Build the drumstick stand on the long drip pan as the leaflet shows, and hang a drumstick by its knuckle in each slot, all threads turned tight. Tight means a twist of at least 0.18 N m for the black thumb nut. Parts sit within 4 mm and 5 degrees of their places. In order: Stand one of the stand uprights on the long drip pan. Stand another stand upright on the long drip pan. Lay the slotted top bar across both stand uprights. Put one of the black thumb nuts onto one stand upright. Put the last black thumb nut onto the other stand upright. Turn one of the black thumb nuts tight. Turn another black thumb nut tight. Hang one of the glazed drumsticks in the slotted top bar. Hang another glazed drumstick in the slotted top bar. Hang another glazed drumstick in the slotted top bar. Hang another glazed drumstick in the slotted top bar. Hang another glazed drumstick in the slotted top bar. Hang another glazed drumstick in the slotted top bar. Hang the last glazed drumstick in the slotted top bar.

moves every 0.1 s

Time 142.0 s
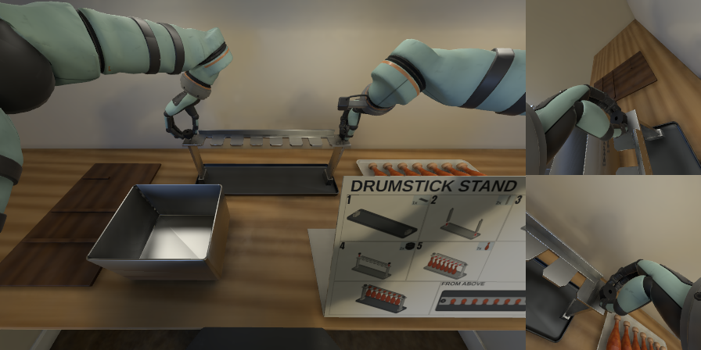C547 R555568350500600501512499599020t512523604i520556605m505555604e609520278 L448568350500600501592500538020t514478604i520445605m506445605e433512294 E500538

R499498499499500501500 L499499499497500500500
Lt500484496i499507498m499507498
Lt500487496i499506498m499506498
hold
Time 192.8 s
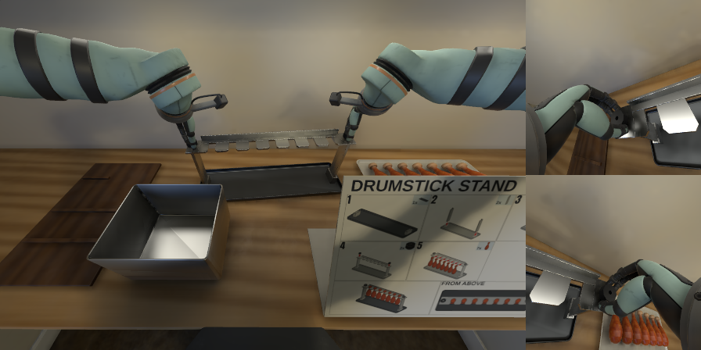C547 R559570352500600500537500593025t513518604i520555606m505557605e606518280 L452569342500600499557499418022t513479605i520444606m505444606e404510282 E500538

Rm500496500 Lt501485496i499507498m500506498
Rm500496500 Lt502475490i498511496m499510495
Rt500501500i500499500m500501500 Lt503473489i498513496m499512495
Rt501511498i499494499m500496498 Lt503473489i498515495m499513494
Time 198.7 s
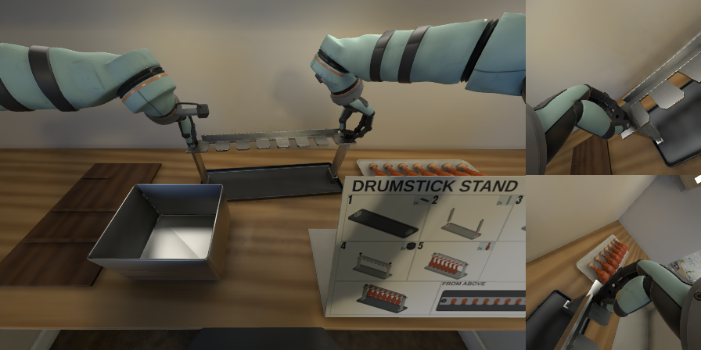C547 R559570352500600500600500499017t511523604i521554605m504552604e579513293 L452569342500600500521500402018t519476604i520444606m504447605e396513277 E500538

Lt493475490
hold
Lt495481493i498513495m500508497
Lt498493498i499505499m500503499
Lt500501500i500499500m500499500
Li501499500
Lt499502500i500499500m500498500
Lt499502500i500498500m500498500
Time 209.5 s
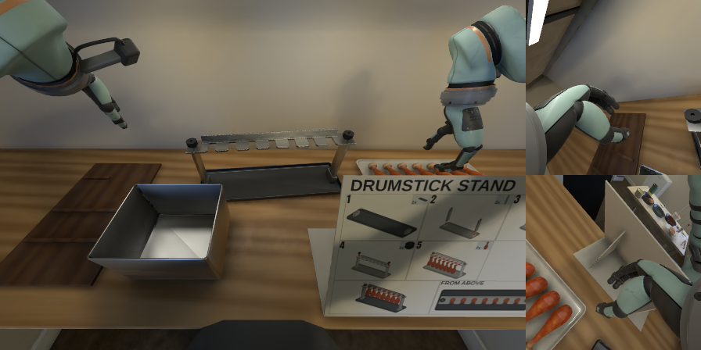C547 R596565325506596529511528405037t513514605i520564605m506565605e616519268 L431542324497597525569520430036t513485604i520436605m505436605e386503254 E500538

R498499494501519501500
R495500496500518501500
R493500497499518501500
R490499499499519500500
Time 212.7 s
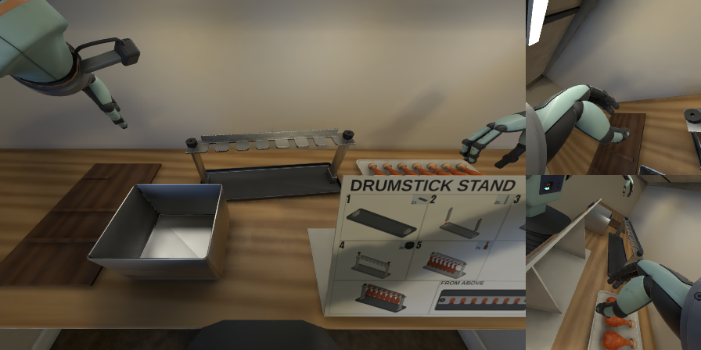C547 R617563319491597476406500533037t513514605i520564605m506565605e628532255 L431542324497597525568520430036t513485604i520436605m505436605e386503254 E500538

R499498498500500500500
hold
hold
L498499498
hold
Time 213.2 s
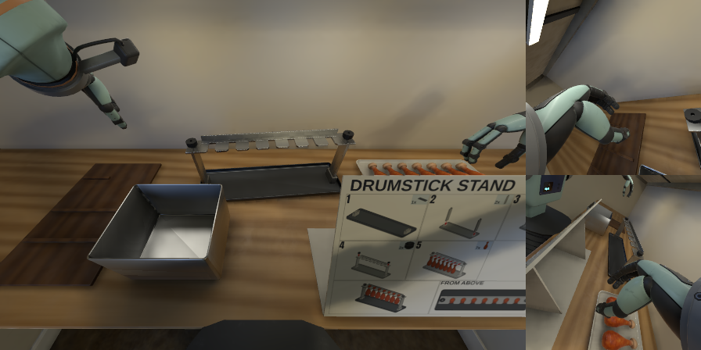C547 R617563319491597476406500533037t513514605i520564605m506565605e628532255 L431542324497597525568520430036t513485604i520436605m505436605e386504254 E500538

hold
hold
L499498499 B500499501
B498493503
B496485506
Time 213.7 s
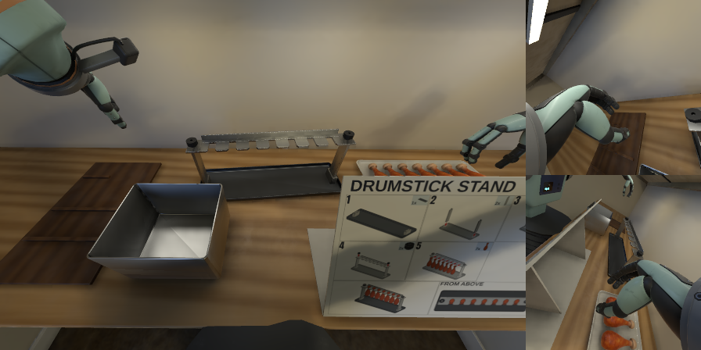C547 R618563319492597475406500533037t513514605i520564605m506565605e628532255 L431542324498597525569520430036t513485604i520436605m505436605e386503254 E500538

R502499497 B493477510
R504500497 B491469514
B489461518
B488454521
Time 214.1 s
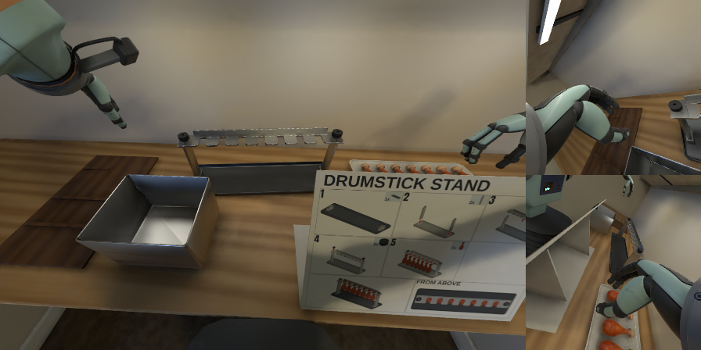C547 R617563319491597476406500533037t513514605i520564605m506565605e626532254 L431542324498597525568520430036t513485604i520436605m505436605e384503256 E500538

B486447524
B485442526
B484439528
B483436529
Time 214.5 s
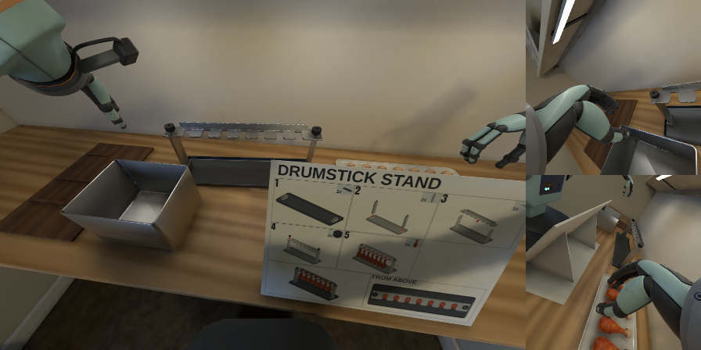C547 R617563319491597476406500533037t513514605i520564605m506565605e625532255 L431542324497597525568520430036t513485604i520436605m505436605e383504256 E500538

B482434530
B482434530
L499499499 B483434529
B483436529
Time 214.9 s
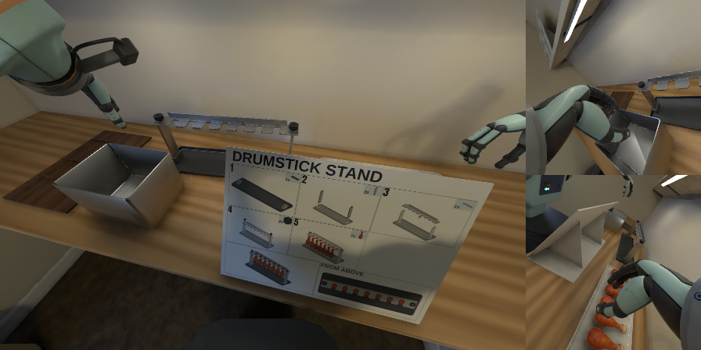C547 R617563319491597476406500533037t513514605i520564605m506565605e624532255 L431541324497597525568520430036t513485604i520436605m505436605e383504257 E500538

B484439528
B485443526
B486449523
B488455520
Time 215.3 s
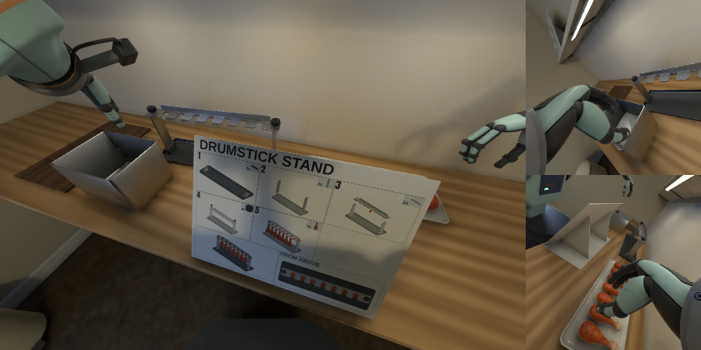C547 R617563319491597476406499533037t513514605i520564605m506565605e624532255 L430541324497597525568520430036t513485604i520436605m505436605e382504256 E500538

B490461517
B491469514
B493478511
B496486507
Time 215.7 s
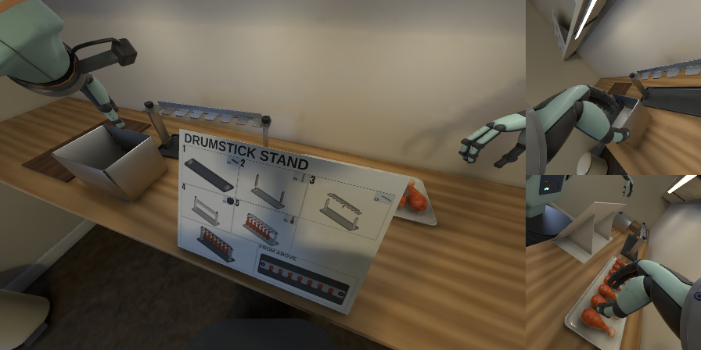C547 R616563319491597476406499533037t513514605i520564605m506565605e625532255 L430541324497597525568520430036t513485604i520436605m505436605e383504254 E500538

hold
hold
hold
hold
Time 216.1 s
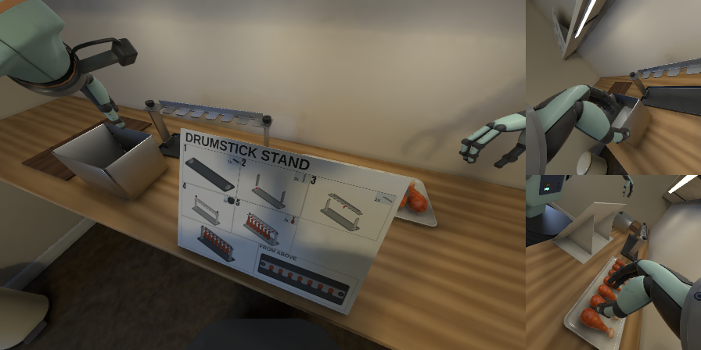C547 R617563319491597476406500533037t513514605i520564605m506565605e628532255 L430542324498597525569520430036t513485604i520436605m505436605e386504253 E500538

hold
hold
hold
hold
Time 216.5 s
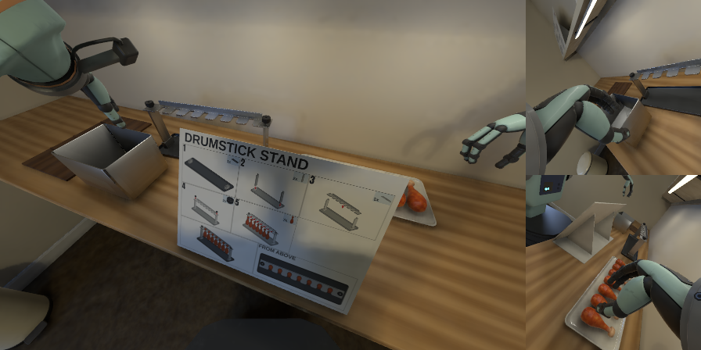C547 R617563319491597476406500533037t513514605i520564605m506565605e627532255 L431541324497597525568520430036t513485604i520436605m505436605e385504254 E500538

hold
hold
hold
hold
hold
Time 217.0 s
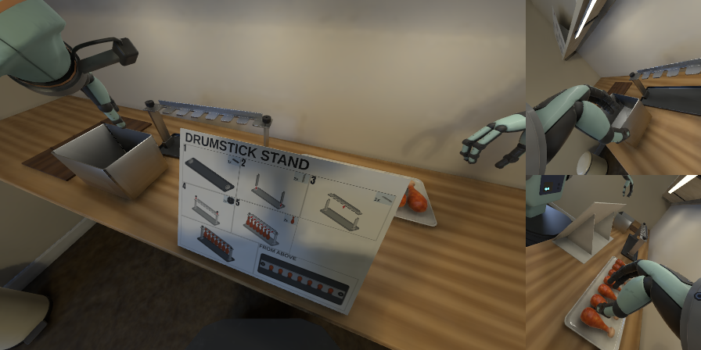C547 R617563319491597476406500533037t513514605i520564605m506565605e628532255 L431541324497597525568520430036t513485604i520436605m505436605e386504254 E500538

hold
R499505502
R499515506
R499528512
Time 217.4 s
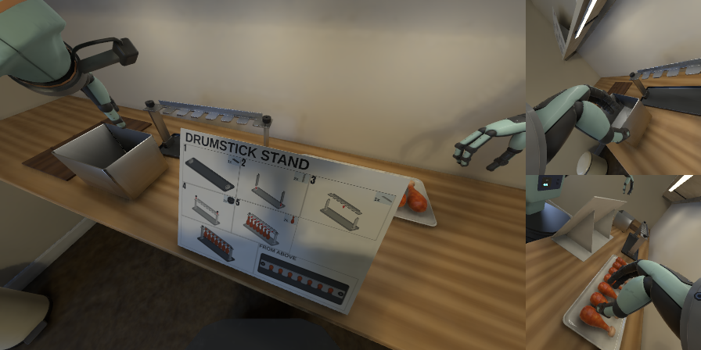C547 R617568321491597476406500533037t513514605i520564605m506565605e627534257 L431541324497597525568520430036t513485604i520436605m505436605e386504254 E500538

R499539517
R499545520500501500500
R500544519
R500535515
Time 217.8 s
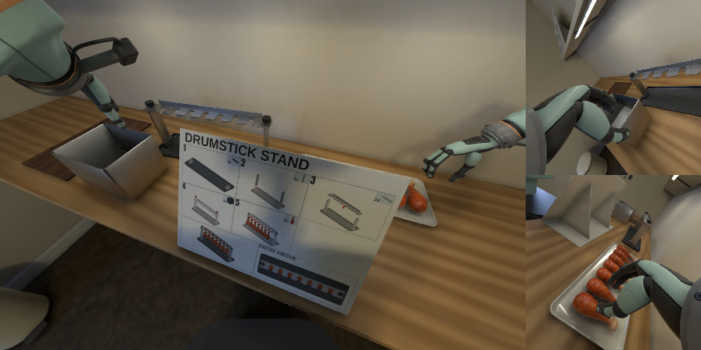C547 R617588330490596475406499533037t513514605i520564605m506565605e625542265 L431541324497597525568520430036t513485604i520436605m505436605e386504254 E500538

R499524510
R498512504
R498503500
hold
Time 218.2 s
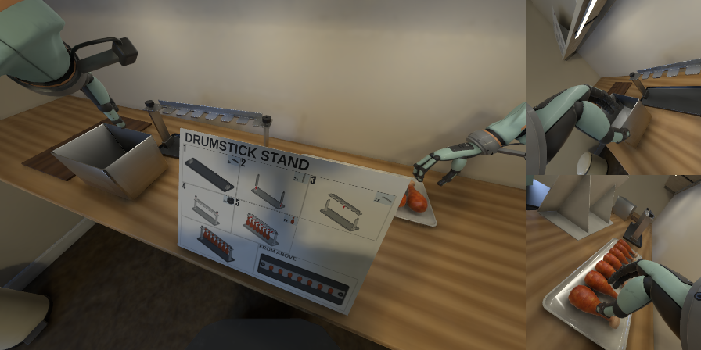C547 R617593332491596475406499534037t513514605i520564605m506565605e623546268 L431541324497597525568520430036t513485604i520436605m505436605e386504254 E500538

hold
hold
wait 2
R499508500
R499518500
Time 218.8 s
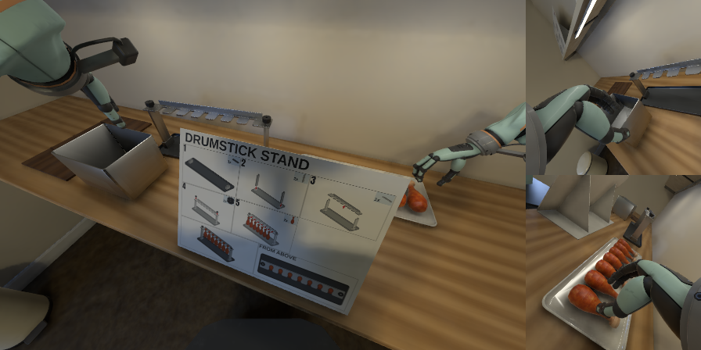C547 R617595332491597476406500534037t513514605i520564605m506565605e623547269 L431541324497597525568520430036t513485604i520436605m505436605e386504254 E500538

R499524500500501500500
R499526500
R499523499
R499518498t500504499i500497500m500498500
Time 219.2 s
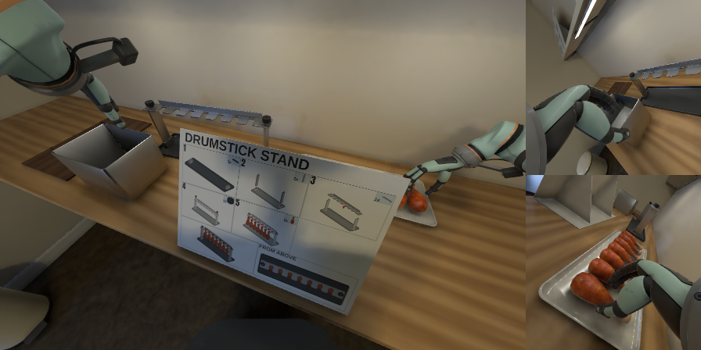C547 R617606333490596475406499534037t513514605i520564605m506565605e623552270 L431541324497597525568520430036t513485604i520436605m505436605e386504254 E500538

R499511498t500506499i500495500m500495500
R499507498t500506500i500495500
R499503499i500499500m500496500
Rt500498500i500501500m500496500
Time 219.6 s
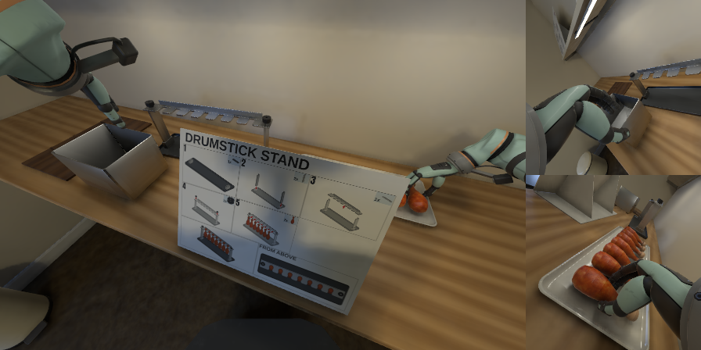C547 R617610333490596475406499535030t513519604i520561605m506561605e622554270 L431541324497597525568520430036t513485604i520436605m505436605e386504254 E500538

Rm500496500
Rm500496500
Rm500496500
Rm500495500
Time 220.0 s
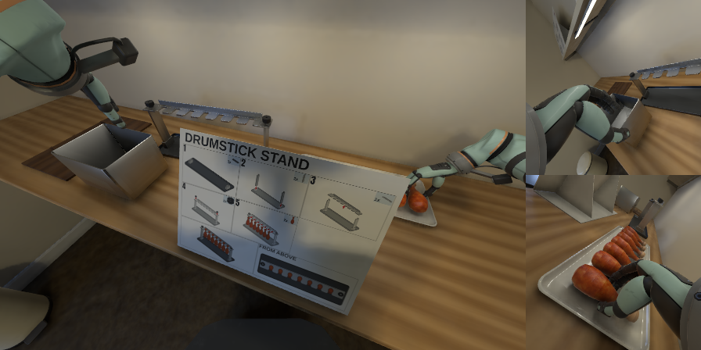C547 R617610333490596475406499534030t513517604i520562605m506556605e622554270 L431541324497597525568520430036t513485604i520436605m505436605e386504254 E500538

Rm500495500
Rt500503500i500498500m500499500
Rt500508499i499496499m500499499
Rt500510498i499495499m500498498
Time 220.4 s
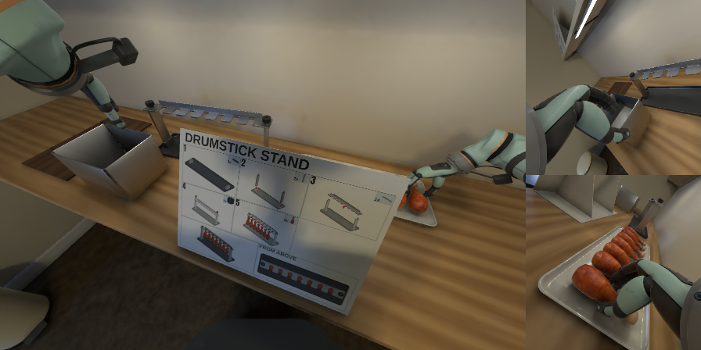C547 R617610333490596475406499534027t513517604i520561605m506554605e622554270 L431541324497597525568520430036t513485604i520436605m505436605e386504254 E500538

Rt500509498i500496499m500496498
Rt501510498i500495499m499494498
R499497499t501512498i500494499m499493498
R499493499
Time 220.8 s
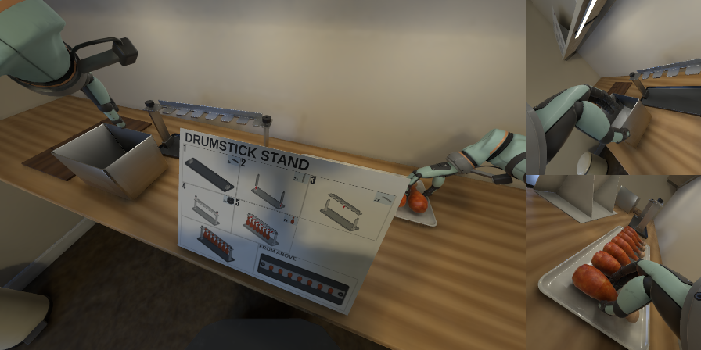C547 R617610333490596475406499534024t513520604i520559605m505553605e622554270 L431541324497597525568520430036t513485604i520436605m505436605e386504254 E500538

R499487499t501513497i499493499m500493497
R499478499501500499500t501514497
R499471499502500499500i499492498m500492497
R499467500505500499500t501516496i499492498
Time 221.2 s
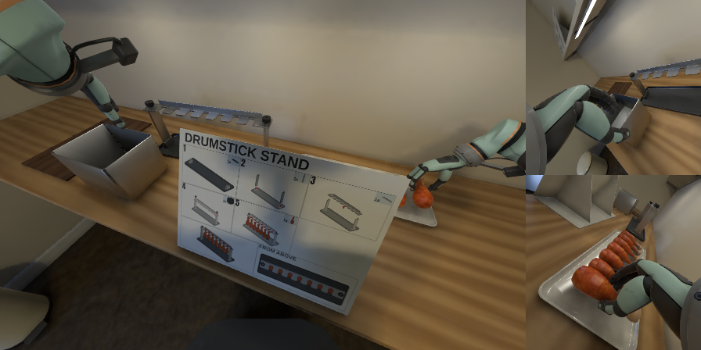C547 R617602333491597477406500534023t513520604i520559605m506553605e623550269 L431541324497597525568520430036t513485604i520436605m505436605e386504253 E500538

R500466502508501497500t501518495i499491498m499491497
R501467505512501496500t501519495
R502469507516501495500i499491498
R503470508518501494500
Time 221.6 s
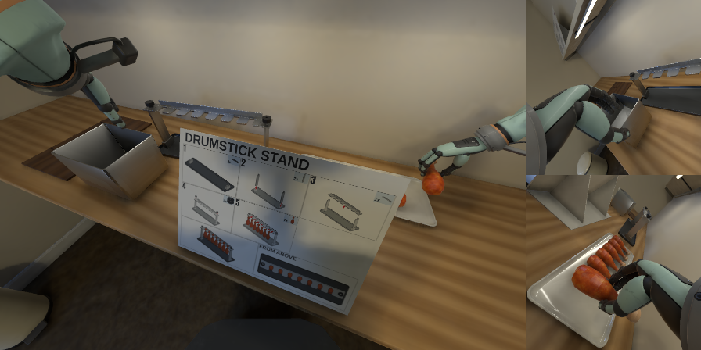C547 R618589336497600495407499536022t513520604i520558605m505552605e627543262 L431541324497597525568520430036t513485604i520436605m505436605e386504254 E500538

R503470507518501494500
R502469507518501494500
R502469508518502494500
R503470508518502494500
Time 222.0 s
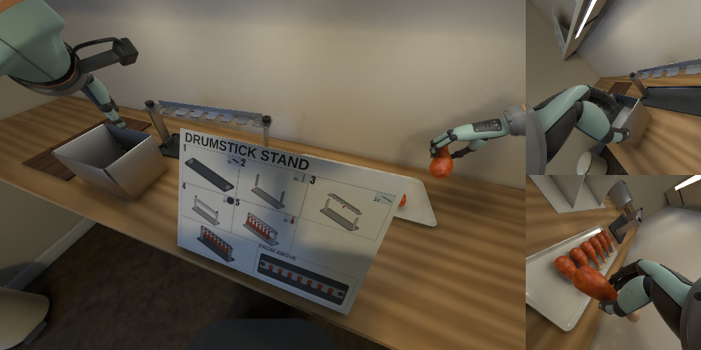C547 R620576341507597522407498537022t513521604i520558605m505552605e629538254 L431541324497597525568520430036t513485604i520436605m505436605e386504254 E500538

R503471508518501494500
R503471508519501494500
R502471508519501494500
R502471507518501494500
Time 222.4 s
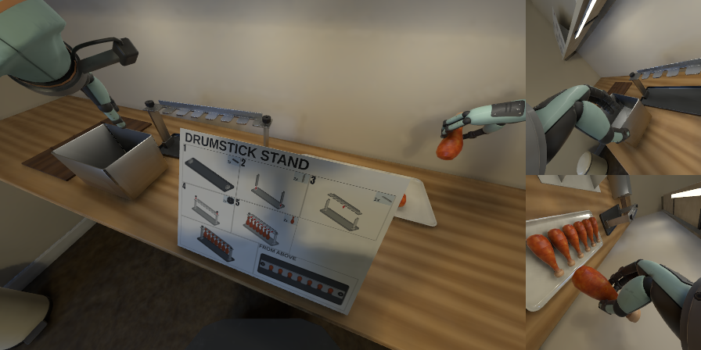C547 R622564346516586548408496538022t513521604i520558605m505552605e630533247 L431541324497597525568520430036t513485604i520436605m505436605e386504254 E500538

R502471508518501494500
R503471508518501494500
R503471508518501494500
R502473508517501494500
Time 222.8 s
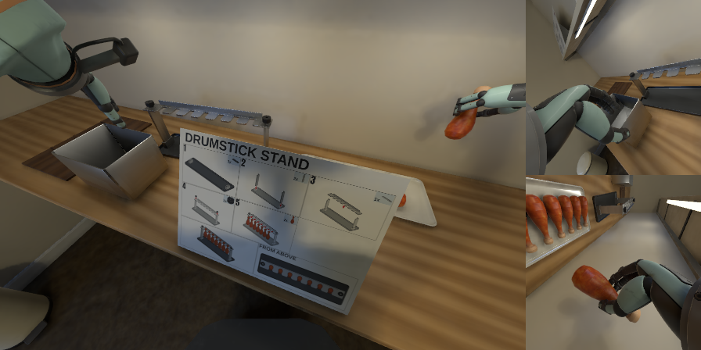C547 R624553351523571566408494538022t513521604i520558605m505552605e631530242 L431541324497597525568520430036t513485604i520436605m505436605e386504254 E500538

R503475507516502494500
R502481505512501496500
R500487503508500497500
hold
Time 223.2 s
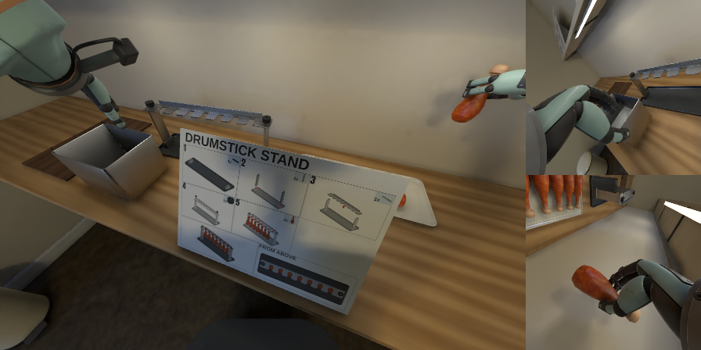C547 R625543354529554579408493538022t513521604i520558605m505552605e630529240 L431541324497597525568520430036t513485604i520436605m505436605e386504254 E500538

R499497499
R499498499501500500500
hold
R499498498
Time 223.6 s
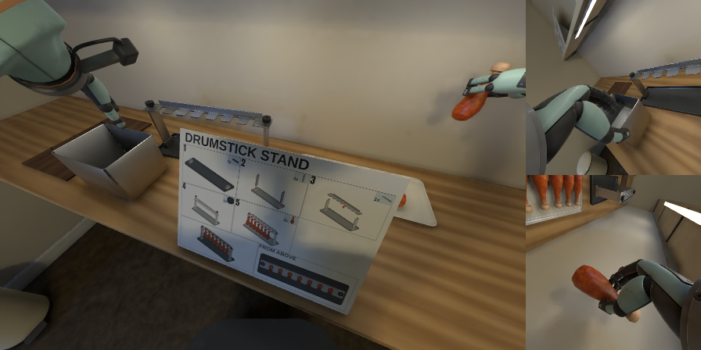C547 R625542355529552580408493538022t513521604i520558605m505552605e630529240 L431541324497597525568520430036t513485604i520436605m505436605e386504254 E500538

hold
hold
B500503501
B501509502
B502515504
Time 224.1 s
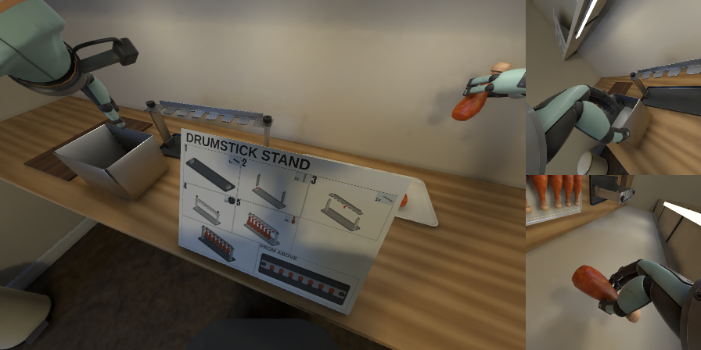C547 R625543355529552580408492538022t513521604i520558605m505552605e629529240 L430541324497597525568520430036t513485604i520436605m505436605e384504254 E500538

B502521506
B502527508
B503533509
B504538510
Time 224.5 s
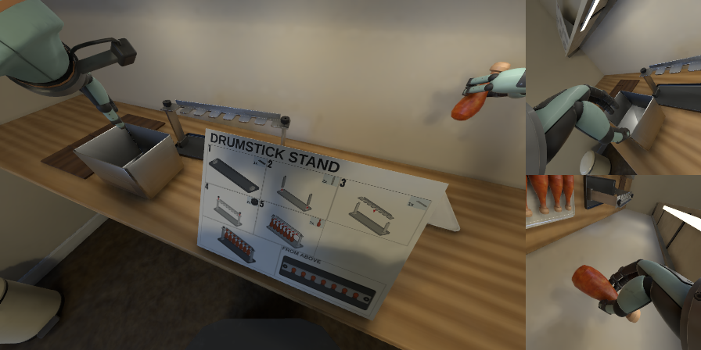C547 R624543355529552580408493538022t513521604i520558605m505552605e628529241 L430542324497597525569520430036t513485604i520436605m505436605e382504253 E500538

B504544512
B504549513
B504553514
B505557516
